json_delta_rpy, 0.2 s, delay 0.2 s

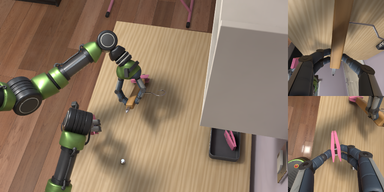R 498 40 103, 53 12 -84, 70 -62 35, 17, tips 0 -17 144, 12 17 146, -12 17 146. L 675 24 129, -33 -48 -81, 68 -72 15, 22, tips 0 20 145, 12 -18 146, -12 -19 146. Base. Camera 206 -619 1308, 36 44 -82, 76 -65 -1

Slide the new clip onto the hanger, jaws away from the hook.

{"right": {"position": {"x": 8.5, "y": -24.1, "z": 18.5}, "rotation": {"roll": -6.6, "pitch": -9.4, "yaw": 12.1}, "grip": 0.01}, "left": {"grip": 0.06}}
